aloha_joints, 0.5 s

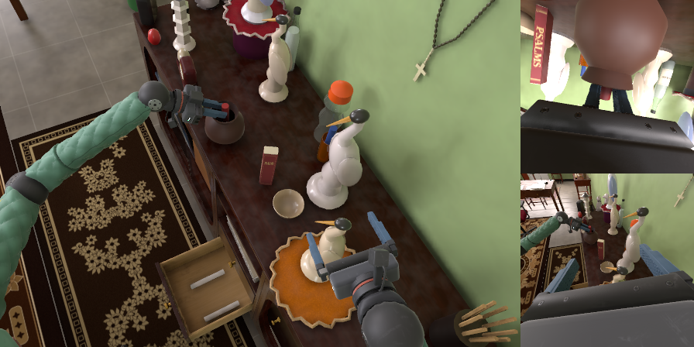R joints 99 93 -49 128 -73 61 1, 524 -436 1232, 81 45 -37, 55 -80 24, 110. L joints 64 25 -46 92 82 -54 -17, 923 -45 926, 37 -85 -37, 91 41 0, 21. Torso joints 413. Camera 201 -327 1937, 48 9 -87, 31 -95 7
[1.119, 0.442, -0.802, 1.602, 1.437, -0.944, -0.298, 0.19, 1.722, 1.629, -0.848, 2.229, -1.276, 1.073, 0.011, 1.00, 0.413]

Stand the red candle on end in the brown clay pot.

[1.120, 0.442, -0.803, 1.602, 1.438, -0.946, -0.297, 0.32, 1.722, 1.628, -0.847, 2.228, -1.276, 1.074, 0.012, 1.00, 0.413]
